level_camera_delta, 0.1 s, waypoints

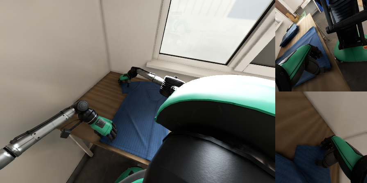R -86 524 673, 3 98 21, -95 -3 30, 51, tips 15 14 124, 21 79 125, 4 80 125, -13 80 121, -27 82 110. L -136 527 206, 0 100 -1, -96 0 29, 40, tips 15 -19 125, 21 -74 125, 4 -75 125, -13 -75 122, -27 -77 109. Base. Head -48 38. Camera 1337, 5 66 75, 100 -7 0

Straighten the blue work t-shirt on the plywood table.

R500502499501500500500t500499500i500500500m500500500r500500500l500500500 L500502500500500500501t500500500i500500500m500500500r500500500l500500500 B500500500 E500500
